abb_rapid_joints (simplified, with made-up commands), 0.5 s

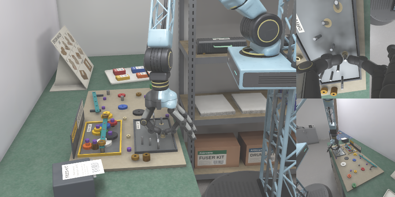R joints -13 40 32 124 -41 28 -98, 456 342 32, -3 1 -100, -100 9 4, 9, tips 0 -19 158, 30 109 168, 0 14 161, -30 109 168. Torso joints 522. Base. Camera 407 1512 639, 8 -92 -37, -100 -7 -3
MoveAbsJ [-13.3,40.1,31.7,123.7,-41.2,28.3,-98.0], v10, fine, tool0;
g_MoveTo 9.2;
Set_thumb [0.0,-18.7,158.2];
Set_index [30.3,109.3,168.3];
Set_middle [0.0,13.8,160.7];
Set_ring [-30.3,109.3,168.3];
Set_torso [521.9];
Set_base [0.0,0.0,0.0];

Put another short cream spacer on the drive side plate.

MoveAbsJ [-10.8,38.1,33.8,122.0,-36.1,31.8,-96.8], v80, fine, tool0;
g_MoveTo 20.1;
Set_thumb [0.0,-23.1,158.2];
Set_index [30.3,123.4,157.9];
Set_middle [0.0,20.3,160.7];
Set_ring [-30.3,123.4,157.9];
Set_base [0.1,0.0,0.0];
